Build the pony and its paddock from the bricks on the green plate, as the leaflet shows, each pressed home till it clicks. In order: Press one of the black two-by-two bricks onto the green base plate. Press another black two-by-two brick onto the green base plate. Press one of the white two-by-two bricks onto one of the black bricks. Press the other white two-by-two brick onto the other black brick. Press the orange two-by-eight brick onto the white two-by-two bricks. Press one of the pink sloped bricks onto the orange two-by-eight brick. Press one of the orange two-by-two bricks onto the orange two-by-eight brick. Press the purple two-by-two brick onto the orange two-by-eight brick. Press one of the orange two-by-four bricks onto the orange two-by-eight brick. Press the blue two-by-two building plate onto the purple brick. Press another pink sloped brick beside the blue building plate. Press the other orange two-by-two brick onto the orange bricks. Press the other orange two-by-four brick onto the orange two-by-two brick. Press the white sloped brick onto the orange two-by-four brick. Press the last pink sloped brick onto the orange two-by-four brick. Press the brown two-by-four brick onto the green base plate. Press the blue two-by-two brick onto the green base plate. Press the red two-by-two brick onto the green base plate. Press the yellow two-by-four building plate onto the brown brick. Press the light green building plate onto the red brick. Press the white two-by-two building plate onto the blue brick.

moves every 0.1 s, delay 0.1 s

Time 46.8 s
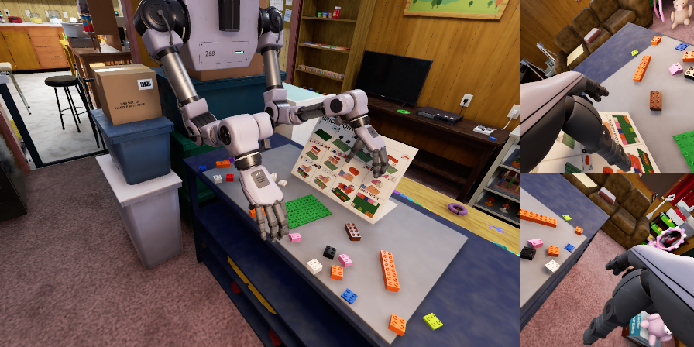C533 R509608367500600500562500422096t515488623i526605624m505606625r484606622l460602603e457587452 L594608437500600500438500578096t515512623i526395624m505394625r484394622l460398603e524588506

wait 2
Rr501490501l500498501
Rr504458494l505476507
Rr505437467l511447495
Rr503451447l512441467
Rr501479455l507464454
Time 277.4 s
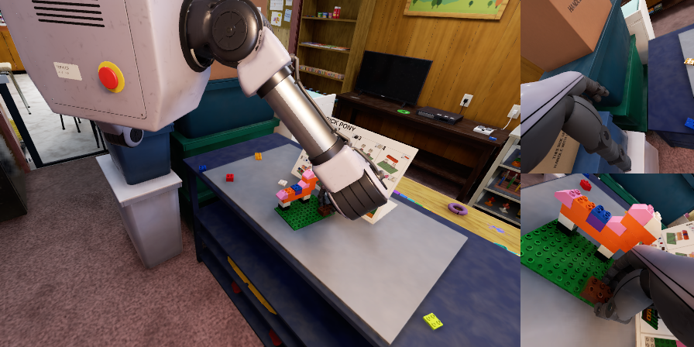C533 R571650432500600499450501587029t515523625i522567626m505568625r489540566l473538559e549570348 L405573514500600500470500405096t515512623i526395624m505394625r484394622l460398603e394588443

Rt501515496i499493497m500495497r500500499l500500499
Rt503529490i499487495m500489495r500500497l500500497
Rt504537485i499482494m500484493
Ri498481494r500500497l500500497
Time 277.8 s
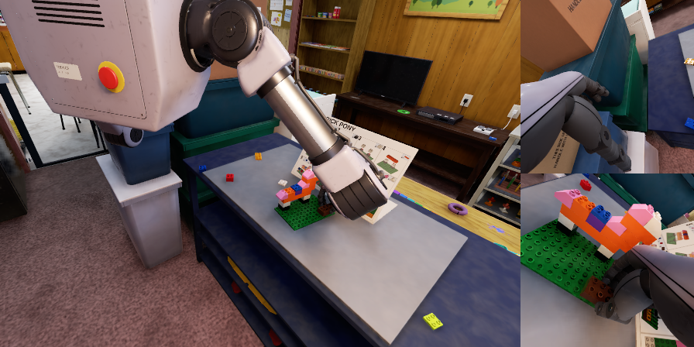C533 R571650432500600499450501587026t515526624i522566625m505567625r489540564l473538557e549570348 L405573514500600500470500405096t515512623i526395624m505394625r484394622l460398603e394588443

Ri498480493m500483493r500500497l500500498
Rl500500498
Rr500500497l500500498
hold
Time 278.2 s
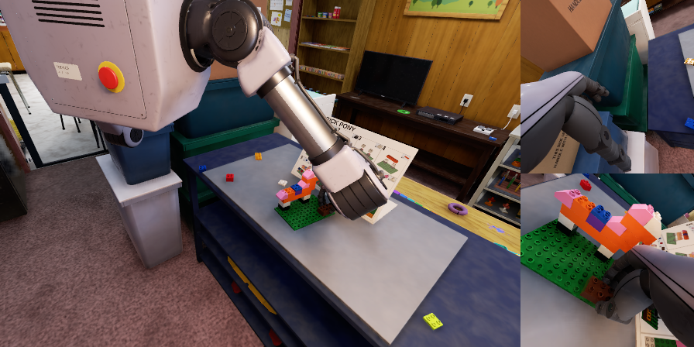C533 R571650432500600499450501587025t514526624i522566625m505567625r489540561l473538555e549570348 L405573514500600500470500405096t515512623i526395624m505394625r484394622l460398603e394588443

R500500499500501499500t505534486r500501497l500501498
R500501498500503499500
R500501498
Rr500501498l500501499
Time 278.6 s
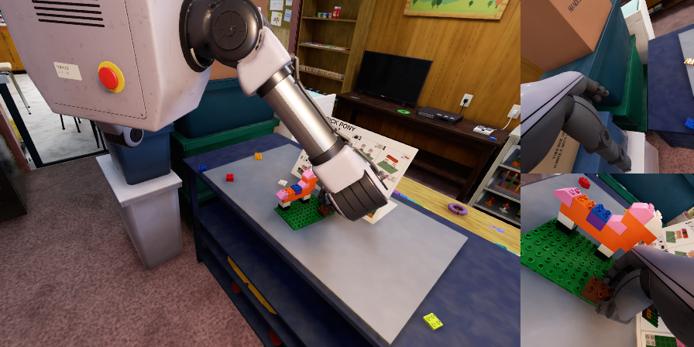C533 R571651431501600499452501588025t515526624i522567625m505567625r488541558l473538553e548570347 L405573514500600500470500405096t515512623i526395624m505394625r484394622l460398603e394588443

hold
R499501500
R499501499r500501500l500501499
R500501498
R501501498
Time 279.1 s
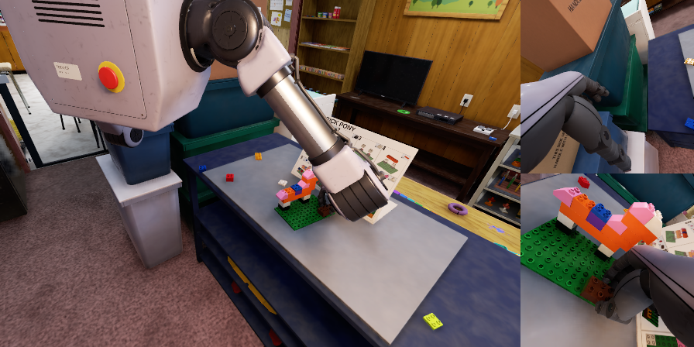C533 R571651431501600499452501588025t515526624i522567625m505567625r488542556l472540552e548570346 L405573514500600500470500405096t515512623i526395624m505394625r484394622l460398603e394588443

R502501499
R501501501
hold
R499501500
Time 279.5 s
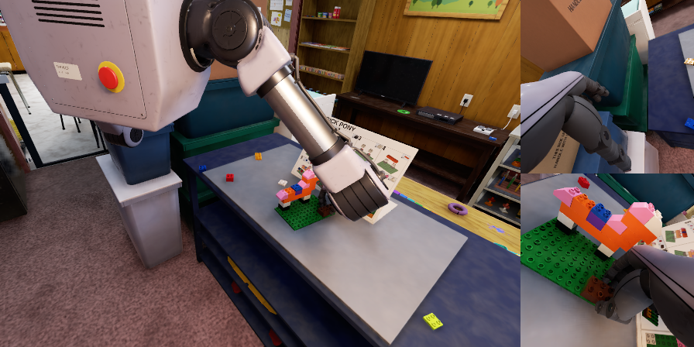C533 R571651431501600499452501588025t515526624i522567625m505567625r488543556l472540551e548570347 L405573514500600500470500405096t515512623i526395624m505394625r484394622l460398603e394588443

R498501499
R498503498
R499506498
R499509497
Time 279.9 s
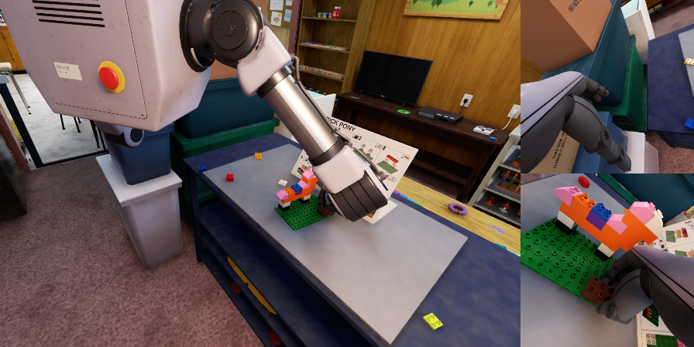C533 R571651431501600500452501588025t515526624i522566625m505567625r488543556l472540551e548570346 L405573514500600500470500405096t515512623i526395624m505394625r484394622l460398603e394588443

R498511497
R498513496
R498514495
R498513495
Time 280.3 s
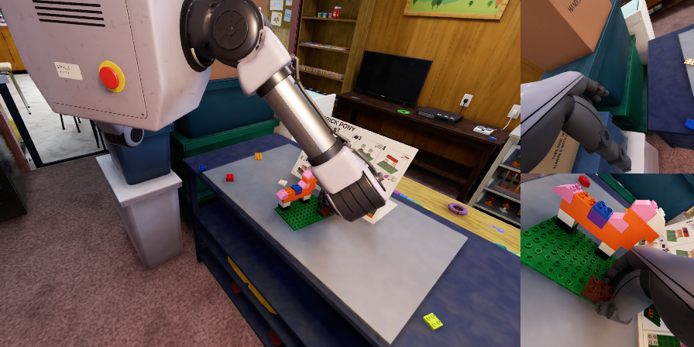C533 R571652431501600500452500588025t515526624i522566625m505566624r488543556l472540551e547571347 L406573514500600500470500405096t515512623i526395624m505394625r484394622l460398603e394588443

hold
hold
R497514494500500498500
R497515494500500497500
hold
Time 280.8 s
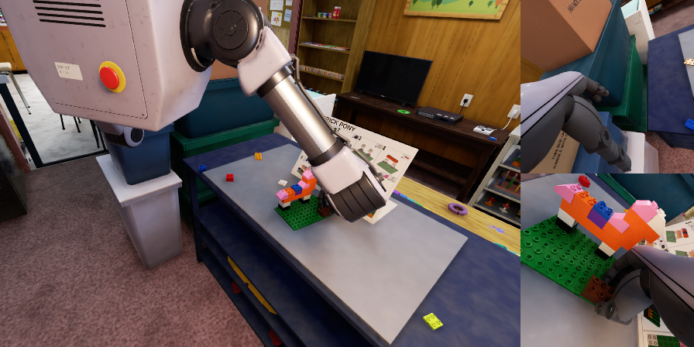C533 R571652431502600502452500588025t514525624i522565625m505566624r488543556l472540551e547571346 L406573514500600500470500405096t515512623i526395624m505394625r484394622l460398603e394588443

R497515494
hold
hold
R499508497499500500500t502519495i499491498m500492498
R500502499500500500500t500501500i500499500m500499500
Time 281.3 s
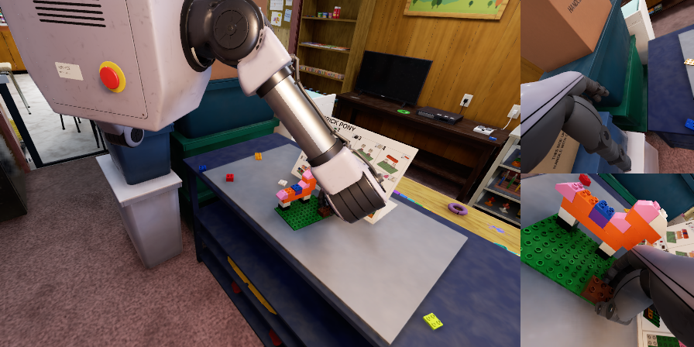C533 R571652431503600502452500588025t514525624i522565624m505566624r488543556l472540551e547571346 L406573514500600500470500405096t515512623i526395624m505394625r484394622l460398603e394588443

R500501500t500499500i500501500m500501500
hold
Rt500500499
R500501500i500501500m500501500
R499497500499499501500t500496500i500505500m500505500
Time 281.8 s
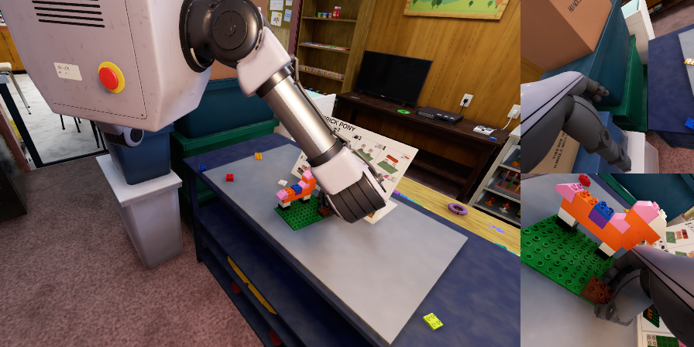C533 R571652431503600502452500588030t514522624i522566624m505567624r488543556l472540551e547570346 L405573514500600500470500405096t515512623i526395624m505394625r484394622l460398603e394589443

R499494500498498503500t501495501i501508501m500507501r500498504l500499504
R500494500t501497501m500505501r500497506
Ri500503501r500498507l500499504
Rt500501500r500499506l500499504
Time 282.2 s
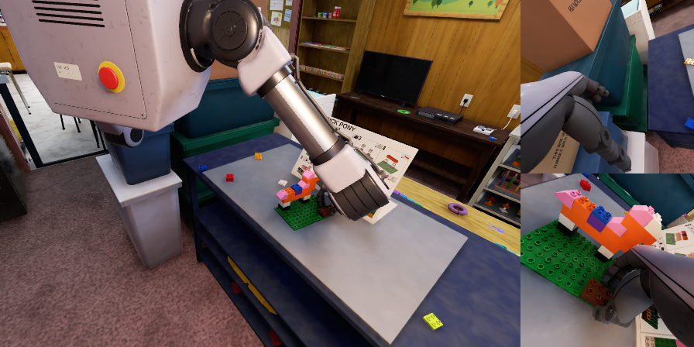C533 R570650431500600500451500587041t515518624i523574625m505574625r489540561l473539554e549569347 L405573514500600500470500405096t515512623i526395624m505394625r484394622l460398603e394588443

Rt500502500l500499504
Rl500499503
Rt500501500
Rt500503500i500495500m500497500
Rt500505500i499494500m500495500
